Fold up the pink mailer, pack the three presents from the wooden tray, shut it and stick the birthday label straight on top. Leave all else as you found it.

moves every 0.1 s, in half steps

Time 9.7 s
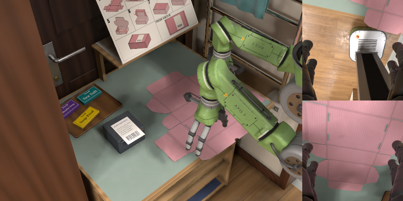C545 R552742507500600500435500424126t518426647i518574647m482574647r482426647e623695481 L535732441500600500565500576126t518574647i518426647m482426647r482574647e589696393

R502498500 L502498500
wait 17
R507500503 L502500500500506500500t500499500i500501500m500501500r500499500
R530500519t500506500i500494500m500494500r500506500e518510501 L495504505500536500500t500494500i500506500m500506500r500494500e498500500
R555498539t500512500i500489500m500489500r500511500e535514500 L490506512500570500500t500488500i500512500m500512500r500488500
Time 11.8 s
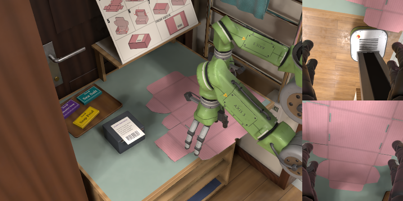C545 R555742509500600500435500424126t518427647i518572647m482572647r482428647e625696481 L534733442500600500573500568126t518572647i518428647m482428647r482572647e588696393

R567498549t500511500i500489500m500489500r500511500e539516501 L489508516500586500500t500489500i500512500m500512500r500488500e490506510
R570498553t500509499i500489499m500489499r500510499 L487506517500588502500t500491500i500511500m500511500r500489500
R570498553t500506500i500489500m500489500r500511500 L485506517500588502500t500494500i500511500m500511500r500489500
R565500550t500505500i500489500m500489500r500511500 L484508515500588500500t500495500i500511500m500511500r500489500
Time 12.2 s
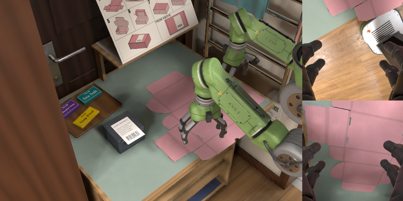C545 R569742520499600500435499424101t518441647i518557647m482557647r482442647e633698481 L531734445500600500599500510100t518559647i518443647m482443647r482557647e585698396

R553498539t500505500i500488500m500488500r500512500 L486508515500588500500t500495500i500511500m500511500r500489500
R539498528t500507500i500489498m500489498r500511499 L486508515502588500500t500493500i500511498m500511498r500489498
R521498515t500508500i500489494m500489494r500511494 L486508515502588500500t500492499i500511493m500511493r500489493
R509500505t500508500i500488488m500488488r500512489 L486508515500588500500t500491499i500512488m500512488r500488488
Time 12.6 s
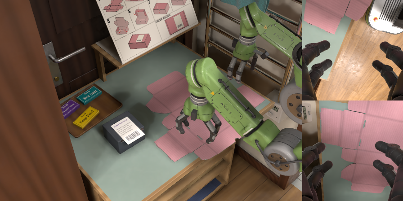C545 R577742526500600500435500424079t518449647i518543645m482543645r482456645e637697481 L528737449500600500585500447078t518551647i518457645m482457645r482543645e580702400

Rt500509498i500487486m500487486r500513485 L486508515500588502500t500491498i500512486m500512486r500488486
Rt500509494i500489489m500489489r500511489 L486508515500588500500t500491494i500511490m500511490r500489490
Rt500509491i500490495m500490495r500510494 L486506515500588500500t500491491i500511495m500511495r500489495
Rt500509488i500490498m500490498r500510498 L486506515500588502500t500490488i500510498m500510498r500490498
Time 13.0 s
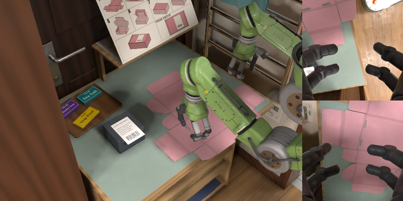C545 R578742526500600500435500424052t518460641i518529631m482529631r482471631e637697481 L524738452500600500534500406052t518539641i518471631m482471631r482529631e577703404

Rt500511490i500495500m500495500r500505500 L486508515500588502500t500489489i500506499m500506499r500494499
Rt500510493i500495500m500495500r500505500 L487508517500588500500t500491494i500505500m500505500r500495500
Rt500508497i500496500m500496500r500505500 L487508517500588500500t500493497i500504500m500504500r500496500
Rt500508499 L486506515502586500500t500495499
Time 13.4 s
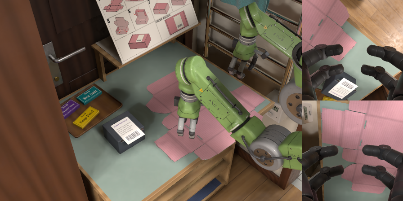C545 R578742526500600500435500424035t518472631i518522631m482522631r482477631e637697481 L521740456500600500477500403034t518528631i518478631m482478631r482522631e573706407

L488504510502570500500t500495500
Rt500505500r500501500e496510503 L493504507500550502500t500496500e493496507
Rt500504500 L498502502500526502500t500495498i500506497m500506497r500494497
Rt500500499i500497499m500497499r500503499 L500498500t500498500i500501500m500501500r500499500
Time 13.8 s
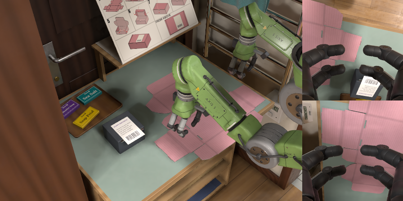C545 R578742526500600500435500424024t518479631i518519631m482519631r482481631e637699481 L519742458500600500435500424024t518522630i518481630m482481630r482519630e572706408

Rt500503497i500491496m500491496r500508496 L502498500500502500500t500498499i500503499m500503499r500497499
Rt500501500i500500501m500500501r500499500 Lt500498501i500497501m500498501r500503501
Ri500502501m500502501r500497501 Li500498501m500498501r500502501
L500498498t500499501
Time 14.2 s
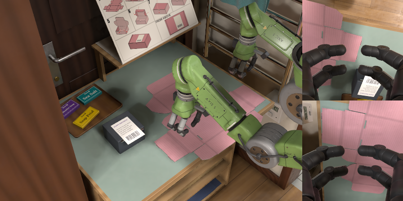C545 R578742526500600500435500424020t518481630i518517630m482517630r482483630e637699481 L519742458500600500435500424021t518519630i518482630m482482630r482518630e572706409

Rr500498501
hold
R504498497
hold
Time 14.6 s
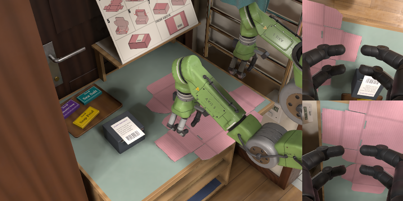C545 R578742526500600500435500424022t518481631i518519631m482519631r482481631e637699481 L519742458500600500435500424022t518519631i518481631m482481631r482519631e572706409

hold
hold
B497503495
B488512481
B476523463
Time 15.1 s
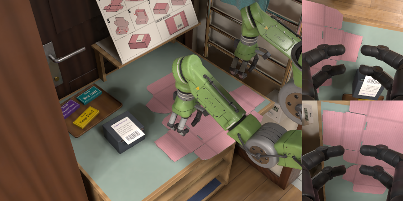C545 R580742526500600500433500425022t518481631i518519631m482519631r482481631e639699478 L520742459500600499433500426022t518519631i518481631m482481631r482519631e572706407

B468531450
B466533447
B470530452
B479520467
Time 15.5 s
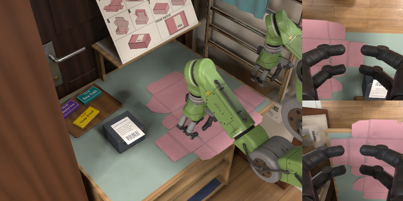C545 R598741510500600501423500436022t518481631i518519631m482519631r482481631e648699457 L528741453500600501423500437022t518519631i518481631m482481631r482519631e571706397

B492509486
hold
hold
hold
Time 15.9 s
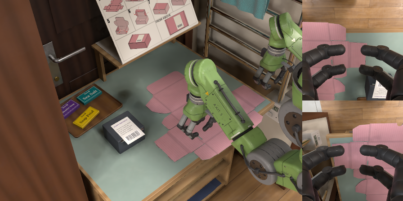C545 R599742511500600500422500438022t518481631i518519631m482519631r482481631e649699454 L528742455500600499421500438022t518519631i518481631m482481631r482519631e570706396

hold
R504492485
hold
hold
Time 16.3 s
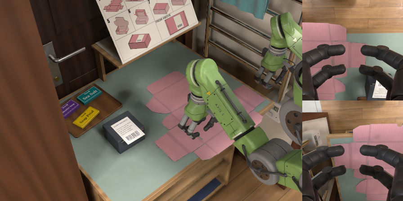C545 R600741509500600500422500438022t518481631i518519631m482519631r482481631e649699453 L529741454500600500421500438022t518519631i518481631m482481631r482519631e571706395

hold
hold
hold
hold
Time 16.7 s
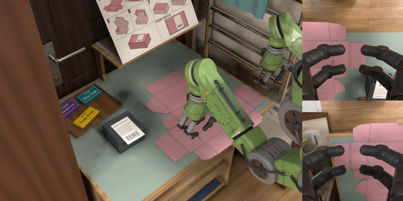C545 R599742510500600500422500438022t518481631i518519631m482519631r482481631e649699454 L528742455500600500421500438022t518519631i518481631m482481631r482519631e571706396

R503500495504498499500
R502504500506494497500
R501508504508492497500
R501512508510490496500
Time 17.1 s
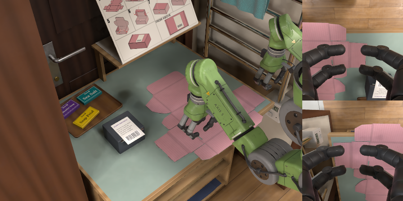C545 R600743510502600504424504435022t518481631i518519631m482519631r482481631e649700453 L529741454500600500421500438022t518519631i518481631m482481631r482519631e571706396

R501514508513488494500e505506491
R502514510517486493500e506504489
R500514510519484493500e508504486
R496514511521480494500e510508486
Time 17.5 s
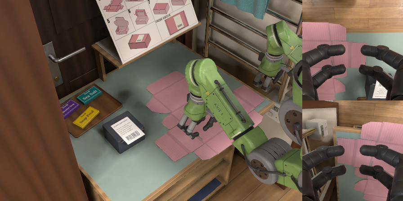C545 R600746513506599515432515429022t518481631i518519631m482519631r482481631e650701451 L529742454500600500421500438022t518519631i518481631m482481631r482519631e571706396

R492516512523478494500e512510486
R486514515527476493500e511510484
R482512515530472495500e515510483
R474510515532468497500e519512480
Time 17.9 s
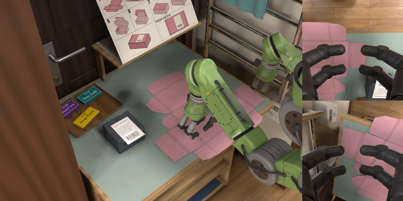C545 R597749517506594535447532422022t518481631i518519631m482519631r482481631e652703448 L528741454500600500421500438022t518519631i518481631m482481631r482519631e571706396

R468506512533466500500e521516482 Le500498500
R458502505535464502500e525514481
R451498498537460504500
R442494492538456506500
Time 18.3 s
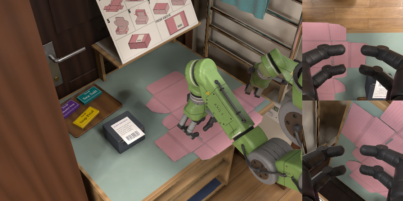C545 R589750520496584554465550421022t518481631i518519631m482519631r482481631e657706444 L528741454500600500421500439022t518519631i518481631m482481631r482519631e571705396

R436492485539450505500e534510484
R433494475548440496500
R440502468566426470500
R452508468584420443500
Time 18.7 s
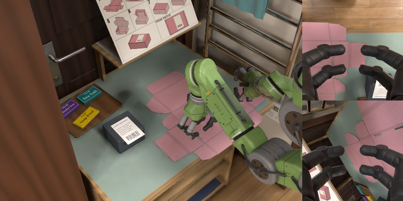C545 R573748516470559575506579439022t518481631i518519631m482519631r482481631e664709442 L528741454500600500421500438022t518519631i518481631m482481631r482519631e571705396

R458504469593422429500
R452482470595426439500
R446458471581434466500
R452444470556444492500
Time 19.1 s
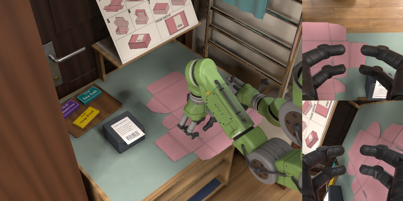C545 R561744510445524580556582514022t518481631i518519631m482519631r482481631e669712441 L528742454500600500421500438022t518519631i518481631m482481631r482519631e571705396

R462444470534450506500
R471460471521454506500
R475484472513456502500
R479504473508456497500
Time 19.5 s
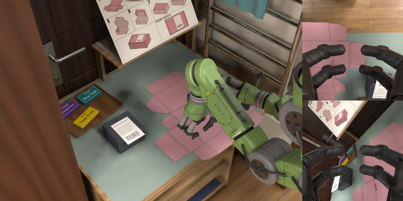C545 R553736503420510560544577546022t518481631i518519631m482519631r482481631e673713438 L529741454500600500421500438022t518519631i518481631m482481631r482519631e571705396

R485512474508458497500
R492510475508460499500e491504485
R498500476509460505500
R508484476512464512500
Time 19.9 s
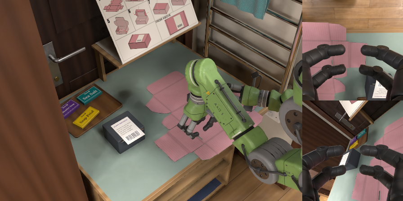C545 R550737496406508534528574561022t518481631i518519631m482519631r482481631e672714435 L529741454500600500421500438022t518519631i518481631m482481631r482519631e571705396

R516476477515466516500
R521466480520470519500
R525466481528472520500
R521476480543470513500
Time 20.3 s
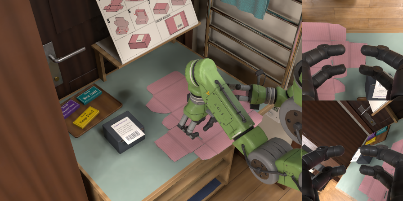C545 R553732491401495514507568573022t518481631i518519631m482519631r482481631e670718432 L529742454500600500421500438022t518519631i518481631m482481631r482519631e571705396

R508506474565464499500
R498548466588454483500
R499574460605442474500
R511572458607434473500
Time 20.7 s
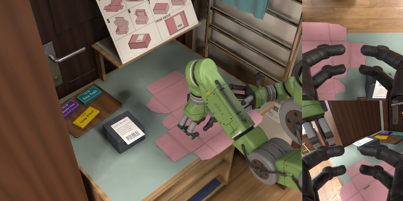C545 R555740482403506477478513597022t518481631i518519631m482519631r482481631e663721437 L529741454500600500421500438022t518519631i518481631m482481631r482519631e571705396

R523552459604428478500
R533532468597424483500
R542520485589424487500
R547516504583428486500
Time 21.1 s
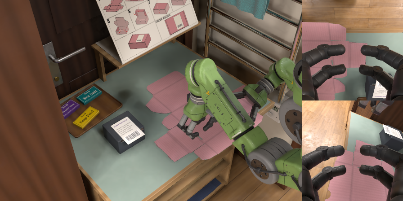C545 R562750474427545449432458560022t518481631i518519631m482519631r482481631e655720446 L529742454500600500421500438022t518519631i518481631m482481631r482519631e571705395

R550512522578432484500
R551506538572436482500
R551500550564442481500
R551492558559448480500
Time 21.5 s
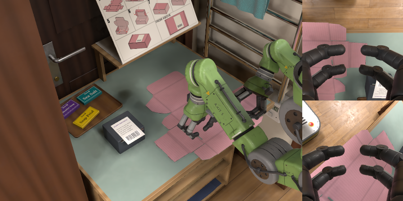C545 R572753480455576453413451504022t518481631i518519631m482519631r482481631e650717453 L528742454500600500421500438022t518519631i518481631m482481631r482519631e571705395

R549484561553454479500
R547478561547460480500
R543474560541466479500
R538470556537472479500
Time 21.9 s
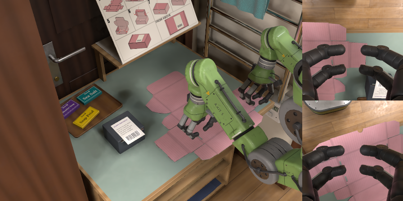C545 R585749495482596477414474457022t518481631i518519631m482519631r482481631e646713456 L529741454500600500421500438022t518519631i518481631m482481631r482519631e571705395

R533468549531476482500
R529470542526480483500
R524474534522484486500
R519478525516490489500
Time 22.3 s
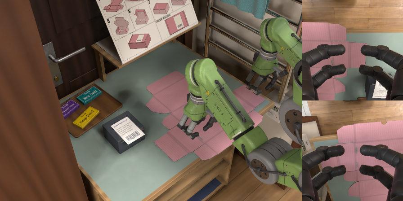C545 R591744505496600494420494441022t518481631i518519631m482519631r482481631e644709457 L528742454500600500421500438022t518519631i518481631m482481631r482519631e571705395

R513484518511494492500
R510490510507496495500
hold
hold
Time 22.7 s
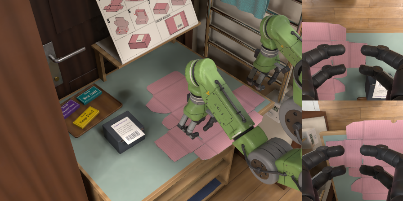C545 R593742508500600500422500438022t518481631i518519631m482519631r482481631e644707457 L528742454500600500421500438022t518519631i518481631m482481631r482519631e571705395

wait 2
L502500498
R502508498e500506500 L502508498e500510500
R502524498e500522500 L502524498e500524500
R502540498e500538500 L502540500e500538500
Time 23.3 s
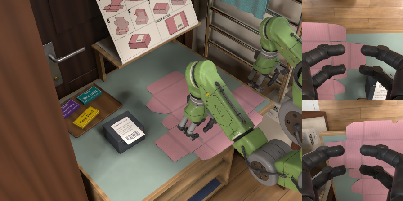C545 R593744508500600500422500438022t518481631i518519631m482519631r482481631e644709457 L529744454500600500421500438022t518519631i518481631m482481631r482519631e571708395

R500546500e500548500 L502548500e500546500
R500546500e498548502 L500546500e498548502
R502538500e498542500 L500538498e498542502
R502524498e500528500 L502524498e498528500
